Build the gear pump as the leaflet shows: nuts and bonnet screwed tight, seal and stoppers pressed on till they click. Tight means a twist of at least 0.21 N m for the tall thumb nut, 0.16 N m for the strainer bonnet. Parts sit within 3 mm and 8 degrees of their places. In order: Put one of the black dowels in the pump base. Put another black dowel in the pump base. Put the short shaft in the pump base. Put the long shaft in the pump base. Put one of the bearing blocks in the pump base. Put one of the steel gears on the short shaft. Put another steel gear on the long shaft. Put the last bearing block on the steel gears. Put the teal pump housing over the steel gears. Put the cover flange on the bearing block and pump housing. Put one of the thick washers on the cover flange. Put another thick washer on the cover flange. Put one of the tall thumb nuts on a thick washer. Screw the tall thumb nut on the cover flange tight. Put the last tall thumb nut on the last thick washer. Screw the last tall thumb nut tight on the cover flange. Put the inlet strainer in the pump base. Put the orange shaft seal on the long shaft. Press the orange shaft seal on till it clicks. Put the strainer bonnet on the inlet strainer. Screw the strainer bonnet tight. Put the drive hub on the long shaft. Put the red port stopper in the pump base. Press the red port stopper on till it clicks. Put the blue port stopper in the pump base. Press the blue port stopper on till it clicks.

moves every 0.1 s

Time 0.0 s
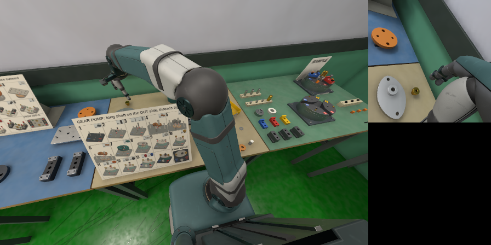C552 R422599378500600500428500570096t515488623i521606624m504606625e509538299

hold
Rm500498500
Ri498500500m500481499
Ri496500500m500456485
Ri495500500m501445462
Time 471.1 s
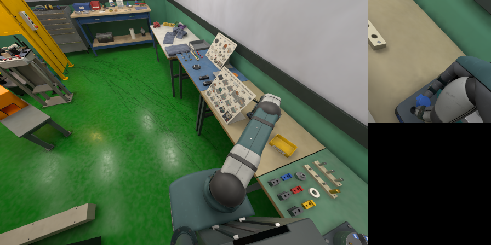C553 R645689427484598507577508563006t515531624i515561625m507545563e587595339

R496505499
R499501500500500500500
hold
hold
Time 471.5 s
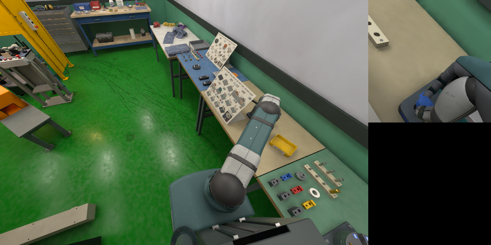C553 R644689427484598507577508564006t515531624i515561625m507545563e586595339

R500502500499501501500
R501505500498501503500
R500509500498501502500
R500511500
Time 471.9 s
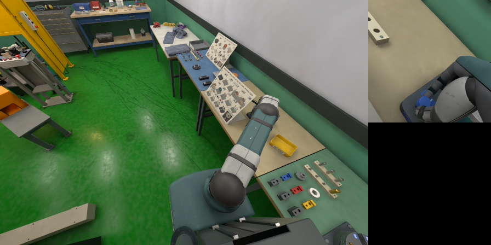C553 R644692427481598505577511562006t515531624i515561625m507545563e587598339

R500508500
hold
hold
Rt501509497i502490497
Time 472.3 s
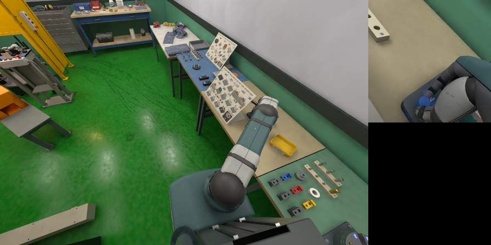C552 R644694427481598506577511562006t515531624i515561625m507545563e587599340

Rt500503499i500497499
Rt500499500i500501500
Rt500498500i500503500
Rt500498500
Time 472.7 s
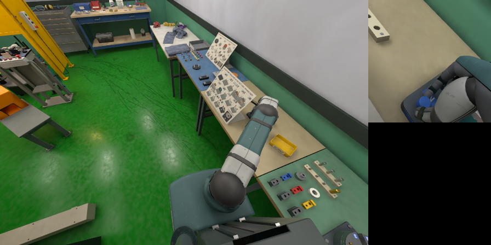C553 R644694427481598506577511562010t515529624i515564625m507545563e587599340

hold
R500499500i500501500m500500502
R500493500m500499506
R499488500m500498505
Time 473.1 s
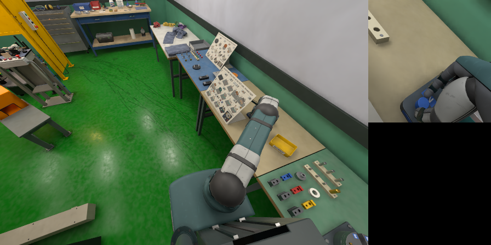C553 R644692427481598506577511562011t515529624i516565625m507544567e587599340

R499491500i499501500m500500505
R500497500m499501504
Rm499501504
hold
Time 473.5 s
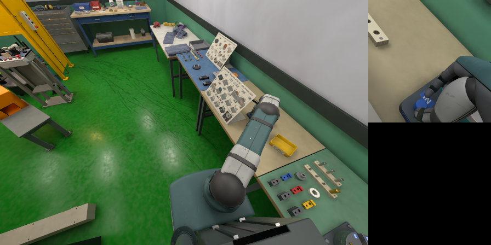C553 R644690427481598506577511562011t515528624i515566625m506544572e587597339

Rt500503501i500495500m500499503
hold
Rt500504500i501495500m500500502
Rt500505500i501494500
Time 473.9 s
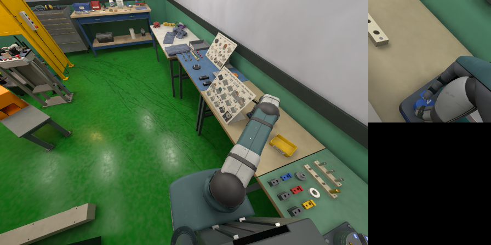C553 R644690427481598506577511562005t515532624i516561626m506543574e587597339

Rt500505500
Rt500504500i500495500
Rt500505500i500495500
Rt500505500i501495500
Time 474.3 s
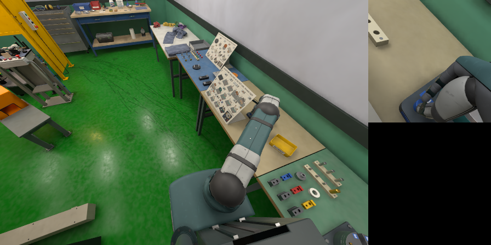C553 R644690427481598506577511562000t515537625i516555626m506544574e587597339

Rt500505500i501495500
Rt500504500
Rt500505498i501494498m500500499
R500504500t501510497i502490497m500500497
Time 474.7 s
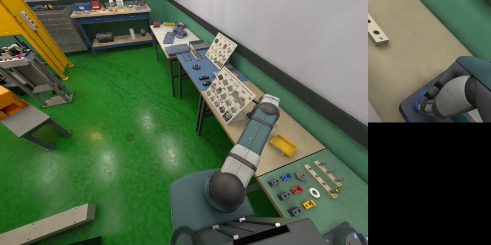C552 R644690427481598506577511562000t515540625i517550625m506544574e587597339

R500509500t500505499i500496499
R500511500t500504499i499500500m500500497
R499514500t500505499i499500500m501500500
R499514499m500500501
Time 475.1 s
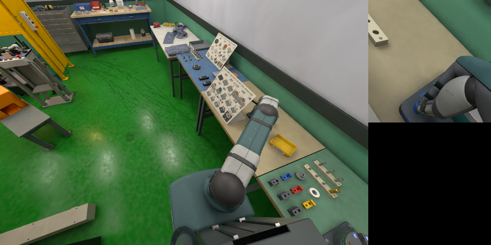C552 R645691428482598507577510563000t515538626i517548625m507544571e587599340

R498513498t501507498i500499500
R498509498t501506498i500502500m500500501
R498505498t501508498i500501500m500500501
R498501498t502516495i502491497m500500498
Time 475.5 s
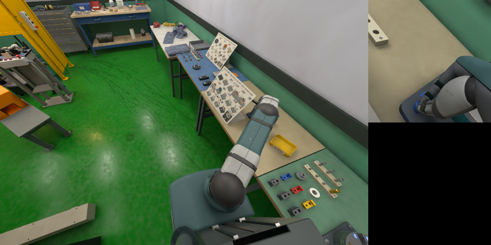C552 R645691427482598506577511562000t515540625i517550625m506544573e587598340

R499497499t501515495m500500497
R499497500m500500497
Rt501507498i500495498m500500497
Rt501503499i499499499
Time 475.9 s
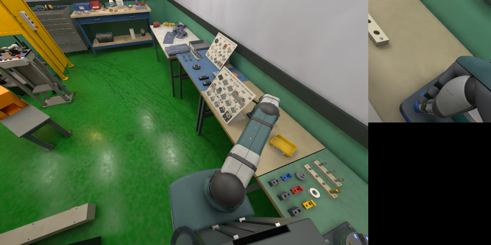C552 R644690427481598506577511562000t514541625i518550625m506544569e587597339

Rt501502500i499500500m500500501
Rm500500504
Rt501504499
Rt501507498i500496499
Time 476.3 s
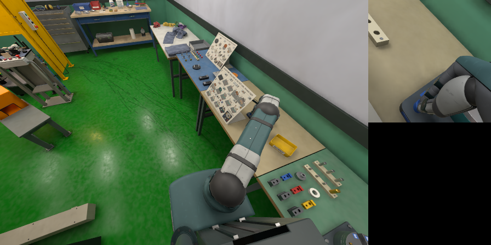C553 R644690427481598506577511562000t514541625i517552626m506544571e587597339

hold
Rm500500499
hold
Rt501505498i501496499
R502497499t501504498i501497499
R510488495500502500500t501497500i500504501m500500501
R518476491500503500500t501485500i499516501m500500502
R520464489500503500500t500479500i498522501m500500503
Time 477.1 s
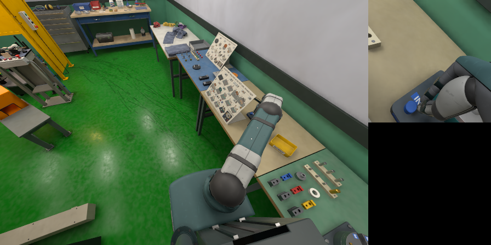C553 R648685425481598506579511561000t515537625i517556627m506544572e588594338

R518456489500503500500t500482499i498521499
R513452491500502500500i499511498
R509451493500501500500
R504450495500501500500i500501500
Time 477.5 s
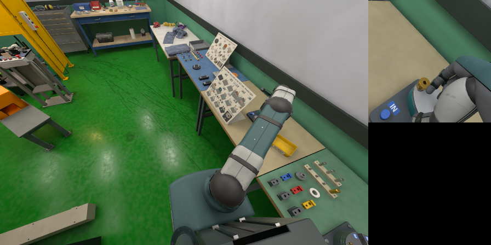C553 R654664421482598507581511558024t515519624i515574625m506544574e588583333

R501451497
R498459499500499500500i500499500
R496470500i500499500
R497485500
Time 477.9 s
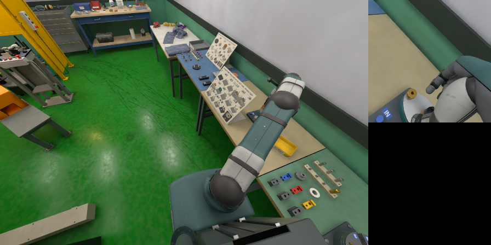C552 R654646420482598507581510558025t515519624i515574625m506544574e586575331

R499496500500500500500
hold
hold
hold
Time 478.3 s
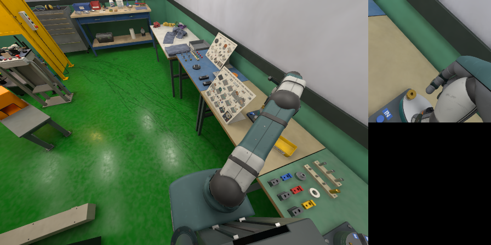C553 R654645420482598507581510558025t515519624i515574626m506544574e585575330

hold
hold
hold
hold
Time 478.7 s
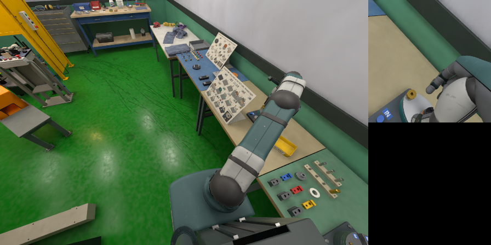C553 R654646420482598507581510558025t515519624i515574626m506544574e585575330

hold
hold
hold
hold
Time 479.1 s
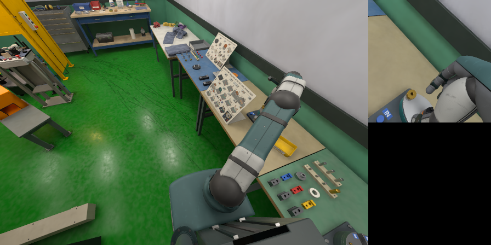C553 R654646420482598507581510558025t515519624i515574626m506544574e585575330

done
